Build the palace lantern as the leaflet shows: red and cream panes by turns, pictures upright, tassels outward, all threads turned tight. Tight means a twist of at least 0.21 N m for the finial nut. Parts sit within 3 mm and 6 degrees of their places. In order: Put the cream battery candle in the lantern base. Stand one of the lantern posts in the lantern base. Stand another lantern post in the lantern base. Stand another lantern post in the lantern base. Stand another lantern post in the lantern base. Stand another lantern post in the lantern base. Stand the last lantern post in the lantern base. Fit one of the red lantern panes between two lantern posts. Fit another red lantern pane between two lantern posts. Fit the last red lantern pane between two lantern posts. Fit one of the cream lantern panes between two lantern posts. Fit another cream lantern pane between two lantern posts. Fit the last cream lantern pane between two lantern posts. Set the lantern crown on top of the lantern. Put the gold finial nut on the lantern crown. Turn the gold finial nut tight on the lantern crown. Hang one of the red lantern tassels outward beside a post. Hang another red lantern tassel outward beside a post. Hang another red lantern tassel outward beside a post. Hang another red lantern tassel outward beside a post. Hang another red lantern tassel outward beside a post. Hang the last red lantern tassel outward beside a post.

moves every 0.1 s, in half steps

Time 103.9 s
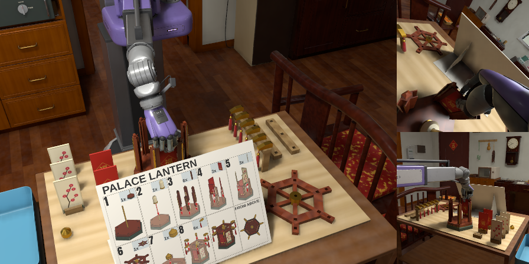C541 R478715482496600509552509415000t517542622i522557621m504554620r492531578l482532570e459662524

hold
R498496502t499501499i500496499m500497499
Rt500501500i500499500m500501500
R498496502t500499500i500501500
Ri500502500
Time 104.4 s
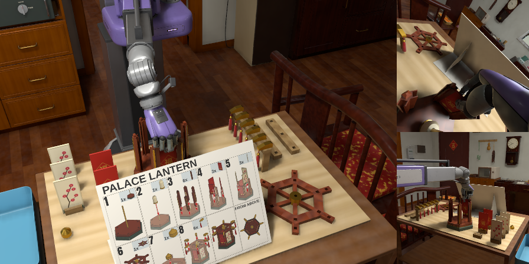C541 R478715482496600509552509415002t517540622i522557621m504555621r492531578l482532570e458661524

Rm500501500
R498494502t500499500i500502500m500501500
R498478502t500495499i500505500m500505500
R498460502t499490499i501510501m501508501
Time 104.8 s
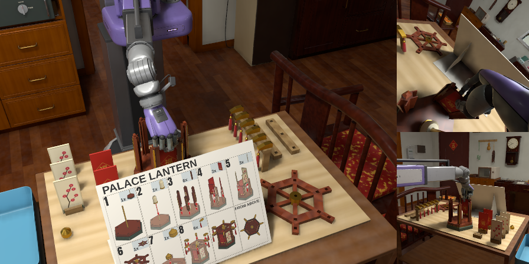C541 R478713482497600509552509415005t516538622i522560621m504557621r492531578l482532570e458660524

R498448502t499490500i501511502m501508502
R492444501m501506502
R468442504m501503501
R435446505498502500500
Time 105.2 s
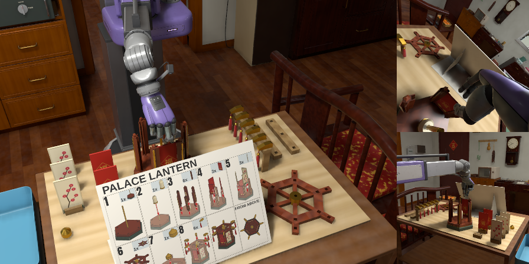C541 R476702482496600509552509415024t515529622i523571623m505565623r492531578l482532570e456651524

R401460509496502500500i500499500m501501500
R377478509496502498500
R371504511496502498500i500498500
R371528511496502500500i501498500
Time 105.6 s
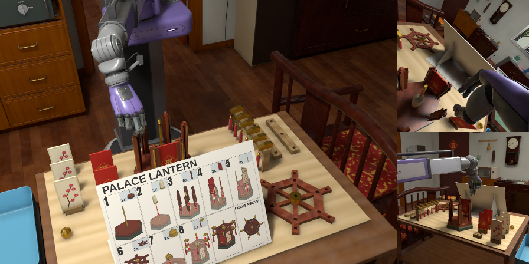C541 R453698484498600506551506414025t515528622i523570623m506566623r492531578l482532570e437648528

R381552509496502500500i501497500
R391568508
R411574508498502502500i500498500
R437572505498502502500
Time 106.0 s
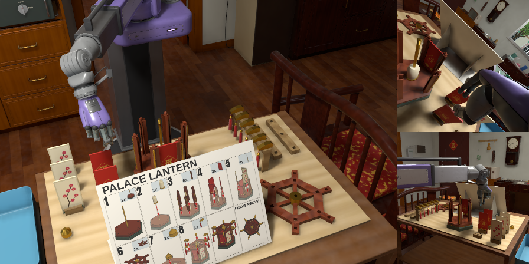C541 R431711485499600504550504414023t515528622i524567623m506566623r492531578l482532570e418659530

R466562504
R486554503
R498542502
R500534502
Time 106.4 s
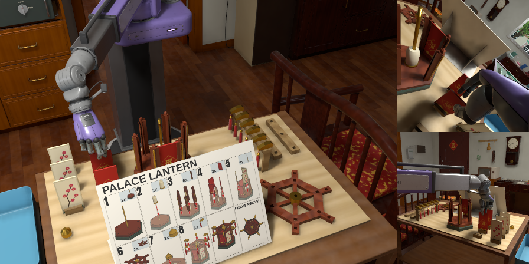C541 R426723485498600503550504413023t515528622i524567623m506566623r492531578l482532570e414669531

R500518500
hold
R502500502
hold
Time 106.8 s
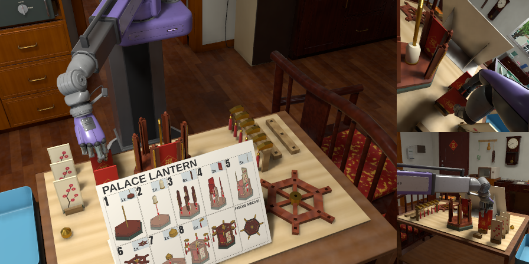C541 R426725485498600503550504413023t515528622i524567623m506566623r492531578l482532570e414671531

hold
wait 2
R502498502
hold
hold
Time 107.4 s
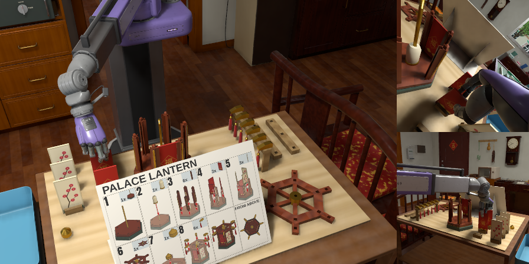C541 R426725485498600503550504413023t515528622i524567623m506566623r492531578l482532570e415671531

hold
Rt501509500i498497500m498497501
Ri498494499m498496500
Rt501510499i498493498m498495499
Rt501510498i499492498m499494498
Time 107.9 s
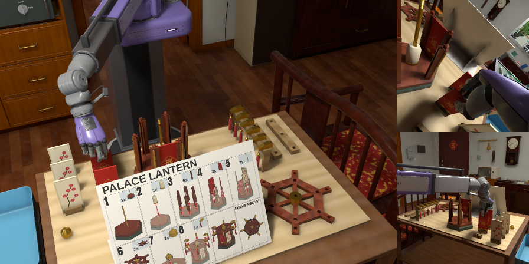C541 R426725485498600503550504413009t516538622i522560621m504562622r492531578l482532570e415671531

Ri499494498m500494498
Rm500495499
Rt500505499i500496499m500495499
Rt500508498m500495499
Rt500510497m500494498
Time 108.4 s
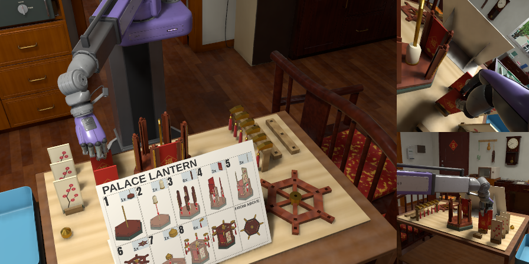C541 R426725485498600503550504413001t517541621i522558621m504556621r492531578l482532570e415671531

Rt500512496m500494497
Rt500513495m501493496
Rt500513494
R500498500
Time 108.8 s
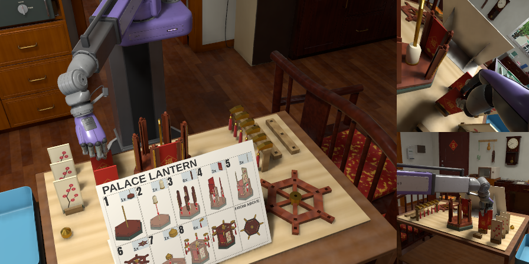C541 R426725485498600503550504413000t517543621i522559621m505556621r492531578l482532570e415671531

R500488500
R500478502
R500472502
R498470502
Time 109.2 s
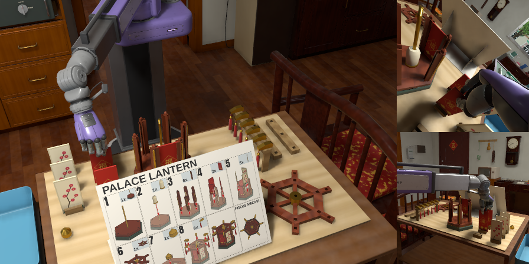C541 R426721485498600503550504413000t517543621i522559621m505556621r492531578l482532570e415669531

R500464502
R502456506500502500500
R507440519500510500500
R514422531500520502500
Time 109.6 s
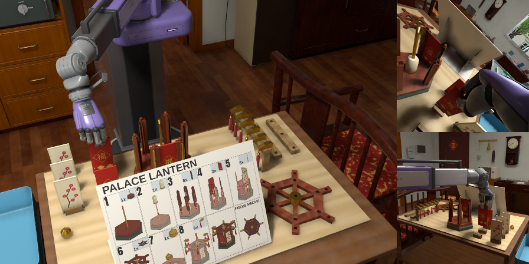C541 R427711488498600503546504411000t517543621i522559621m505555621r492531578l482532570e416661533

R527408544500530502500
R540398551500536502500
R554398554500540502500
R566404551500542504500
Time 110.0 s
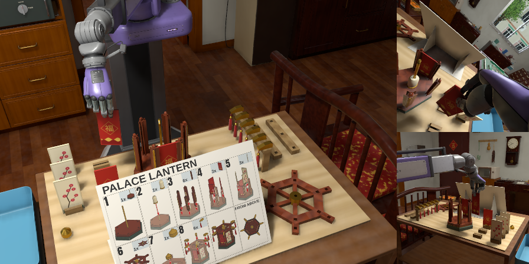C541 R436691498497600503521504402000t517543621i522559621m505555621r492531578l482532570e428645546

R579412546500544504500
R589420543502546504500
R600430537502548502500
R608442530502546502500
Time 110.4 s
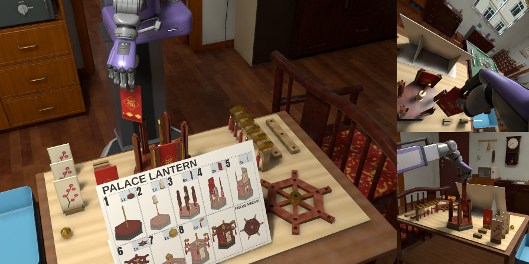C541 R452677505496600505492504400000t517543621i522559621m505555621r492531578l482532570e450631555

R615456522502544504500
R615468518502542504500
R603484511502536502500
R586496506502528500500
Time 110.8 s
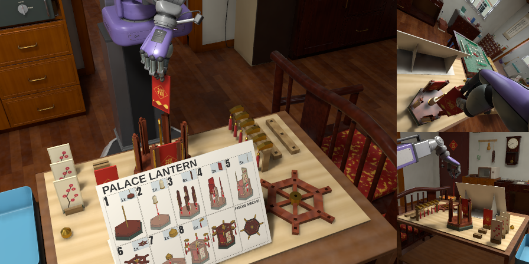C541 R477670509496600506461504408000t517543621i522559621m505555621r492531578l482532570e475625556

R564508501502520500500
R544514499502512500500
R524520500502506500500
R508522501
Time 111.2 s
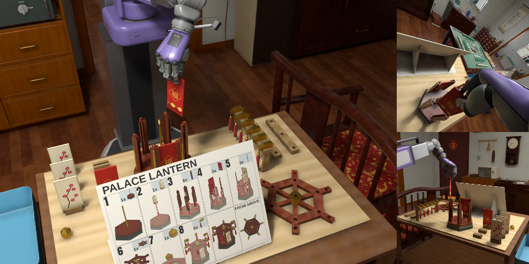C541 R485673509495600508453505412000t517543621i522559621m505555621r492531578l482532570e487627554

R498516502
hold
hold
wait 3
R496498500
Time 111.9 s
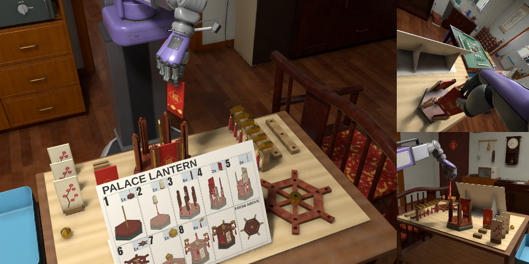C541 R485675509496600508454505412000t517543621i522559621m505555621r492531578l482532570e487629554

hold
hold
R498500502
hold
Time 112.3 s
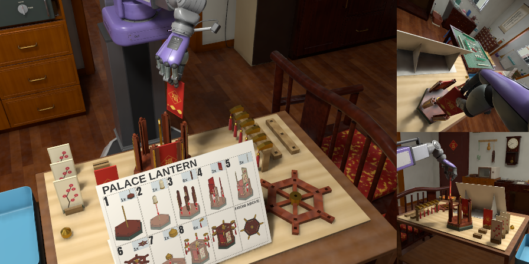C541 R485675509496600508454505412000t517543621i522559621m505555621r492531578l482532570e486629554

hold
R500502504498500502500
R500506506496500502500
R500508506496500502500
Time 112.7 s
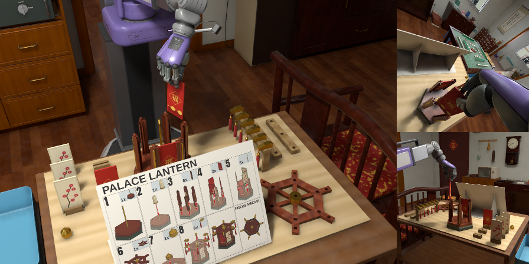C541 R485676510495600506454503411000t517543621i522559621m505555621r492531578l482532570e487630555

R498510504
R498510502
R498510500
R498508500
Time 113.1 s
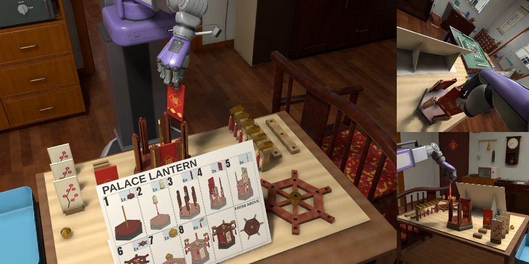C541 R485679510494600506454503411000t517543621i522559621m505555621r492531578l482532570e487633556

R498508500
R500508500
R502506500
R502504500
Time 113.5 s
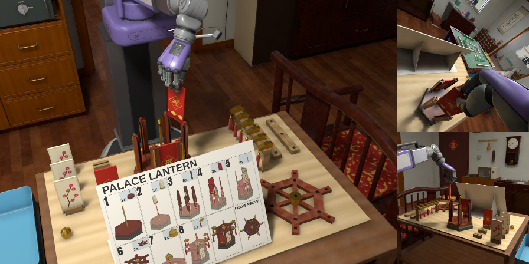C541 R486680510494600506454503411000t517543621i522559621m505555621r492531578l482532570e487634556

R500504500
R496506502498500498500
R494506504496500496500
R492506505494500496500
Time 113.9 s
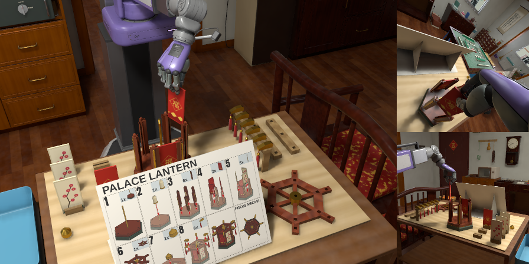C541 R485682510496600504454502411000t517543621i522559621m505555621r492531578l482532570e487635556

R489506507494500496500
R489506509496500494500
R489506507496500494500
R489508507494500494500
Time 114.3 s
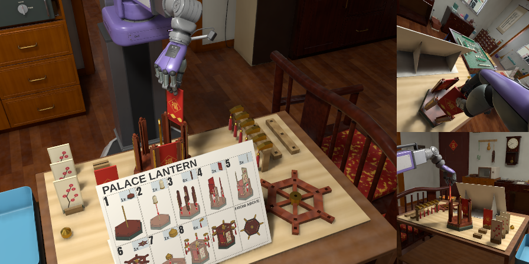C541 R484683511499600502454501411000t517543621i522559621m505555621r492531578l482532570e484637559

R491508507494500494500
R494504506
hold
hold
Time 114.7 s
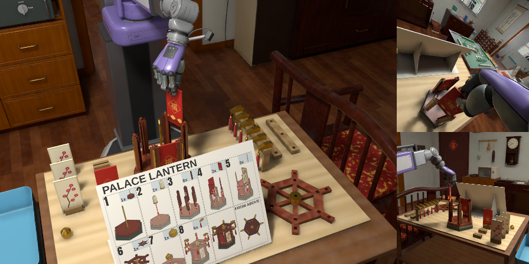C541 R483684512502600499454500411000t517543621i522559621m505555621r492531578l482532570e481639561

R498518502
R498542502
R498560502
R498570500
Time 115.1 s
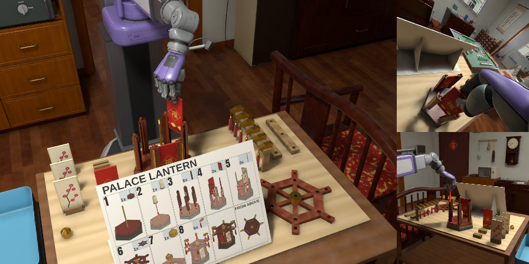C541 R483694512502600499454500411000t517543621i522559621m505555621r492531578l482532570e481645561

R498574502
R498574502500498500500
R498570502
R498562500
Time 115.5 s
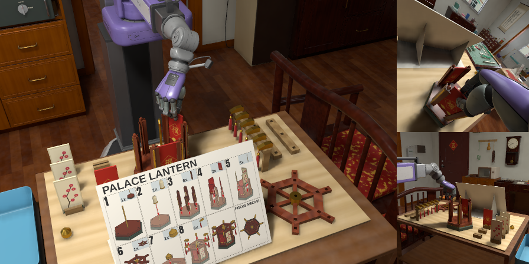C541 R483709512502600499454500411000t517543621i522559621m505555621r492531578l482532570e481658562

R498546500
R498530502
R498514502
hold
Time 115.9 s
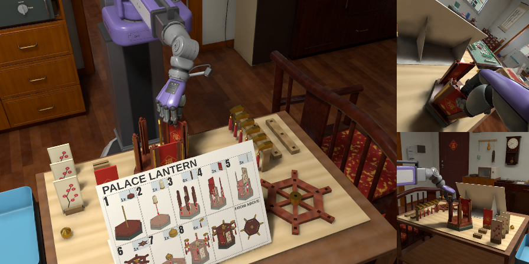C541 R483715512502600499454500411000t517543621i522559621m505555621r492531578l482532570e481663562

hold
Rt499500499i500497499m500497499
R498498500t499500500i500501500m500501500
Rt500499500
hold
Ri500501500m500501500
R500496502t500499500i500502500m500502500
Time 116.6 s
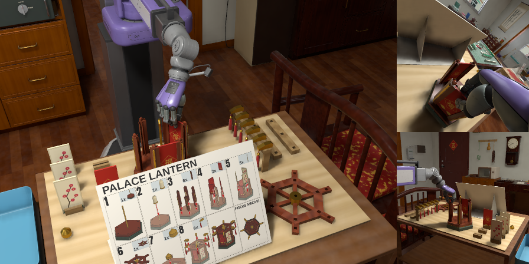C541 R483715512502600499454500411002t517541621i522561622m505557621r492531578l482532570e481663562

R500480502t500495499i500505500m500506500
R498464502t499488500i501509501m500508501
R498452500i501509501m501507501
R494446500500498500500t498492501m501504501
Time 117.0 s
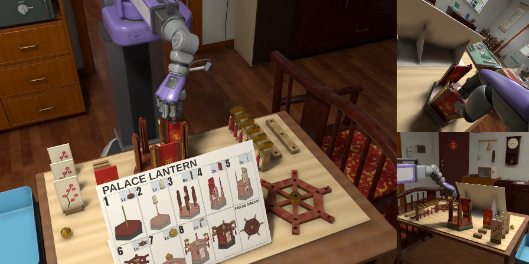C541 R483709512502600499454500411019t516532621i523569622m505564622r492531578l482532570e481658562

R476446500500490500500i501502501m501502501
R450450498500478500500
R421460486502462500500t500499500i500498500
R400468471502450500500i500498500
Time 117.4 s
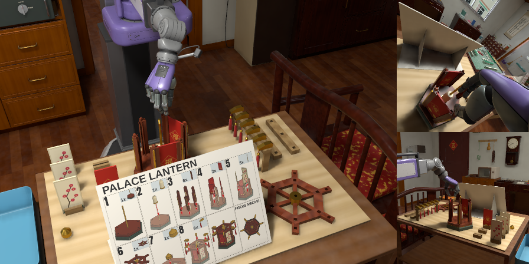C541 R474699511502600500469501405024t515529622i524571623m506566623r492531578l482532570e470650562

R393484452502446500500i500497500
R394500436502444500500
R401516423500446502500i500497500
R412528415500448502500
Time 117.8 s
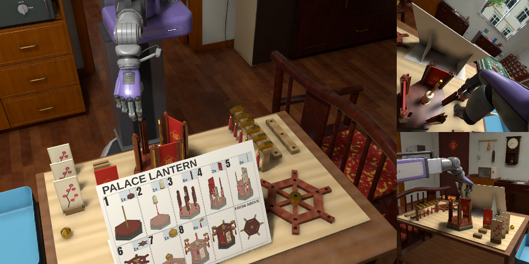C541 R453698498501600503507503400023t515529622i524568623m506566623r492531578l482532570e445649550

R420540410500452502500i500499500
R431548407500456502500
R441554407500462502500
R450560410500466502500
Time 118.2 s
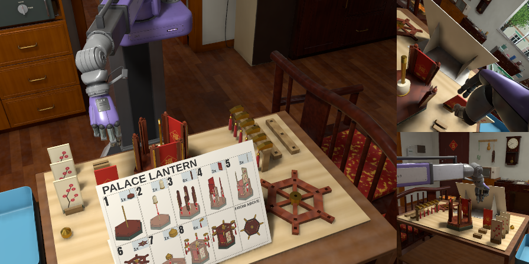C541 R440706482499600503535503406023t515529622i524567623m506566623r492531578l482532570e427657527

R465554431500474500500
R479548454500484500500
R492544477498492500500
R499544492
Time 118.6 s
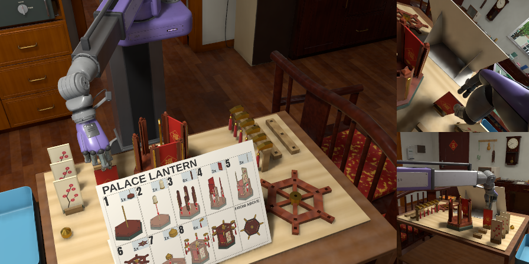C541 R433718468499600503550504414023t515529622i524567623m506566623r492531578l482532570e420666514

R500538502
R500532502
R500518502
hold
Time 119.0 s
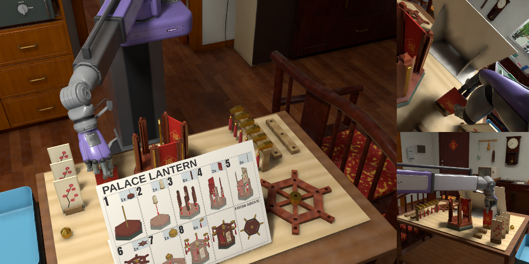C541 R433725468499600503550503414023t515529622i524567623m506566623r492531578l482532570e420672514

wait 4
R502498502
hold
hold
hold
Rt501509500i498496499m498497500
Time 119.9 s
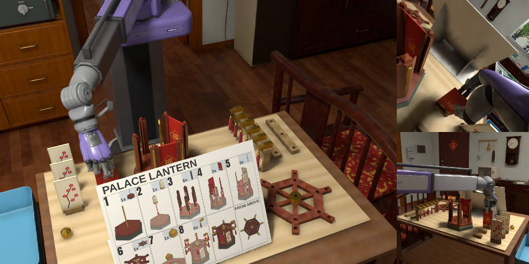C541 R433725468499600503550503414023t515529622i524567623m506566623r492531578l482532570e420672514

R500498502i498492499m498496500
Rt501509500m498495500
Rt501510499i499492498m499495499
Rt501507499i499492498m500494499
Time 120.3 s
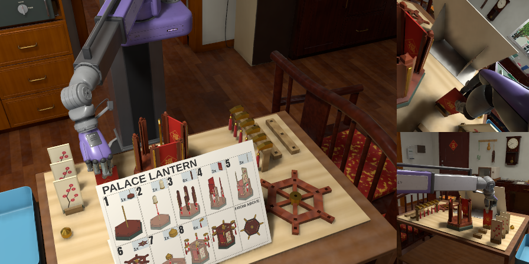C541 R433725468499600503550503414006t516539622i522558622m504561623r492531578l482532570e420672514

Rm500494498
Rt500506498i500492498m501494498
Rt500509497m501494498
Rt500510496m501494498
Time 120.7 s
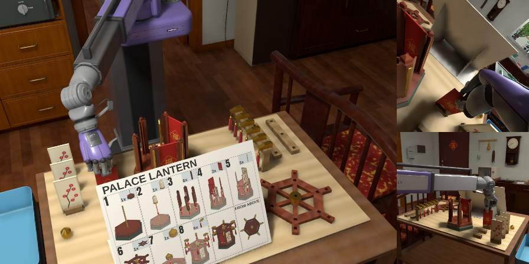C541 R433725468499600503550503414000t517540622i522556621m504555621r492531578l482532570e420672514

Rt500512495m500494498
Rt500514494m500494497
Rt500515494m500493496
R500496502
R500488502
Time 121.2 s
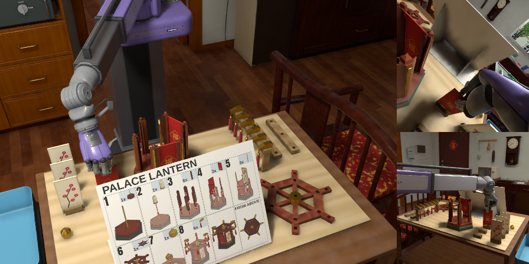C541 R433725468499600503550503414000t517540622i522555621m504553620r492531578l482532570e420672514

R500476502
R500470502
R500466502
R502458504500504500500
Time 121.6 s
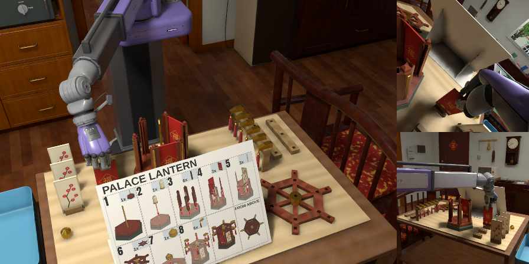C541 R433719468499600503550503413000t517540622i522555621m504553620r492531578l482532570e420667514

R503444508500512500500
R513422521500532498500
R519406535502554496500
R525396546500572496500
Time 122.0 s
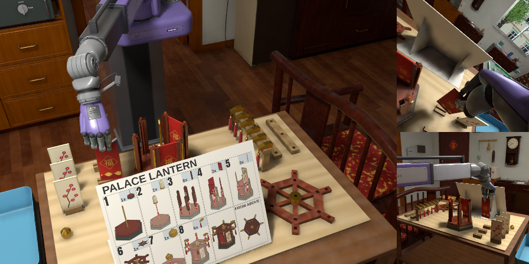C541 R436703473501600504524503403000t517540622i522555621m504553620r492531578l482532570e426655521

R528396550500582496500
R532400552498588496500
R534406557498594496500
R536416559498598496500
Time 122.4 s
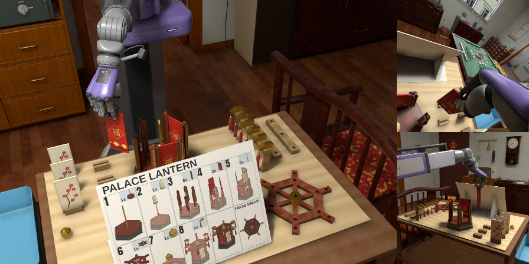C541 R442685482506600501471503404000t517540622i522555621m504553620r492531578l482532570e443638534

R536424561498600496500
R538438561496600498500
R536450559496598498500
R534466555496592498500
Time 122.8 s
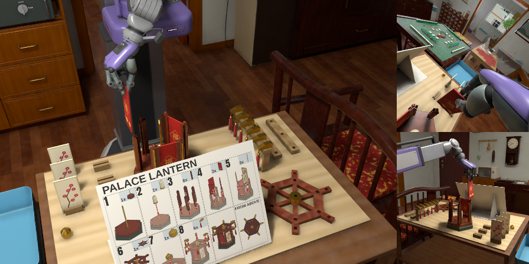C541 R451671496507599491411502454000t517540622i522555621m504553620r492531578l482532570e463628540

R529482546498578500500
R523500538500562500500
R518512529500548500500
R509522517502528500500
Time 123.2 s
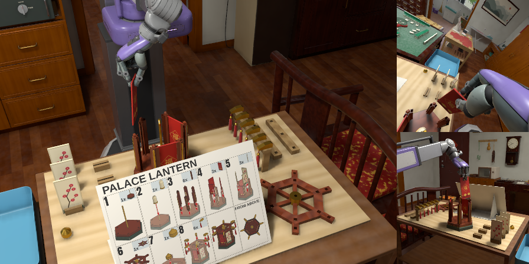C541 R455671503503599487400502493000t517540622i522555621m504553620r492531578l482532570e474627539

R504528506
R500520502
hold
hold
hold
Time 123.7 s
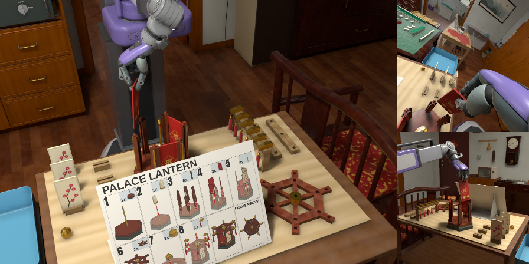C541 R455675503503599488400502495000t517540622i522555621m504553620r492531578l482532570e475630538

hold
hold
R496500500
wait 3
R498500502498502498500
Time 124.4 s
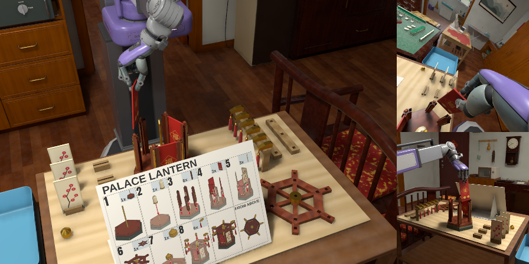C541 R455675503503599488400502495000t517540622i522555621m504553620r492531578l482532570e474630537

R496502502498504496500
R496504502501504492500
R494504500501506492500
R494506500501504492500
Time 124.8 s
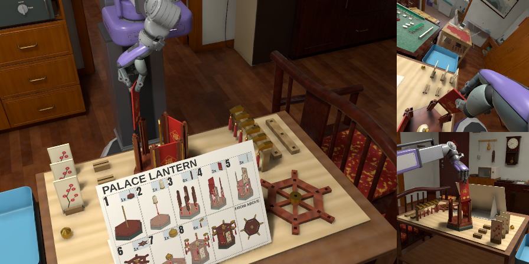C541 R455676503506599488400506498000t517540622i522555621m504553620r492531578l482532570e473630537

R496508502500502496500
R498508502
R500508502
R500508502
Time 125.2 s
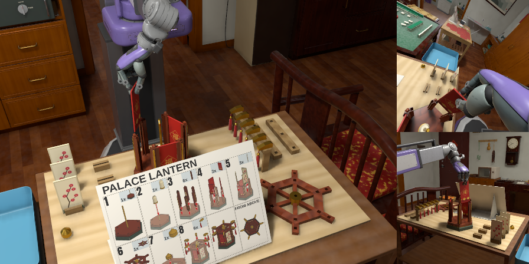C541 R454678503508599488400508499000t517540622i522555621m504553620r492531578l482532570e472632536

R498508502
R498506502
R500506504
R500506506
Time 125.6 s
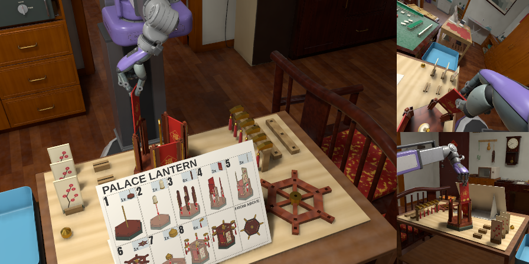C541 R455680503508599488400508499000t517540622i522555621m504553620r492531578l482532570e472633537

R500506504
R498506500
R496506496504500498500
R497506492506500498500
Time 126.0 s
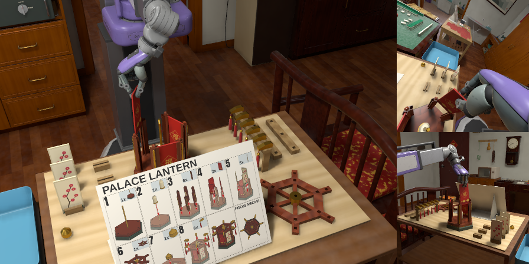C541 R455682503508599489400508499000t517540622i522555621m504553620r492531578l482532570e472634536

R497506490508500499500
R497506492508500499500
R497506492508500499500
R497506492506500498500
